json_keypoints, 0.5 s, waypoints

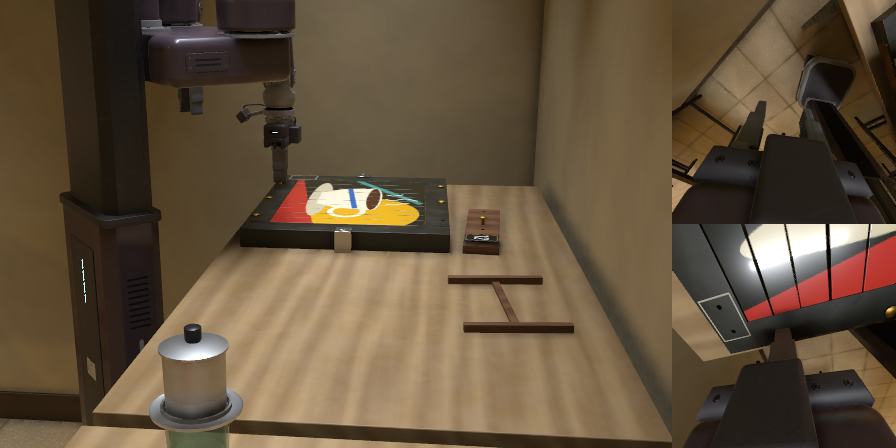R 293 144 52, 0 0 -100, -70 -71 0, 0. L 194 382 186, 0 0 -100, 0 -100 0, 50. Base. Camera -649 -1472 456, 54 80 -26, 83 -56 0
{"right": {"points": [293.4, 143.8, 172.2, 300.5, 151.4, 52.2, 286.5, 137.2, 52.1]}, "left": {"points": [193.2, 382.1, 306.2, 193.6, 347.3, 186.2, 193.5, 416.8, 186.2]}, "base": [0.0, 0.0, 0.000]}

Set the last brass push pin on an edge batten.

{"right": {"points": [315.4, 90.3, 205.8, 328.5, 103.0, 85.9, 303.7, 77.8, 85.7]}, "left": {"points": [194.5, 382.4, 306.3, 194.8, 347.5, 186.4, 194.7, 417.0, 186.3]}, "base": [0.3, 0.1, 0.000]}
